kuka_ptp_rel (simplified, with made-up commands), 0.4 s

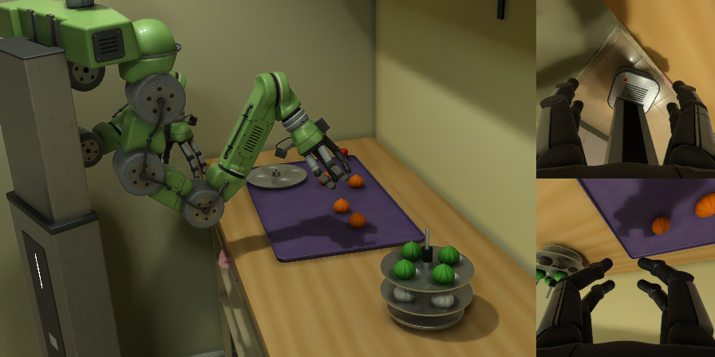R joints 17 -20 57 111 91 154 40, 422 -399 1022, 34 -48 -80, 76 64 -6, 34, tips 19 -25 147, 18 25 147, -18 25 146, -18 -25 147. L joints -1 -59 91 85 109 160 -142, 344 193 901, 0 0 -100, 31 -95 0, 126, tips 18 74 147, 18 -74 147, -18 -74 147, -18 74 147. Torso joints 671. Base. Camera -632 -1531 1663, 55 74 -38, 78 -62 -6

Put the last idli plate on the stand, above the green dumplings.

R: PTP_REL {A1 -16.47, A2 -1.46, A3 7.10, A4 -10.31, A5 -11.30, A6 7.28, A7 3.39}
R: GRIP(34.2)
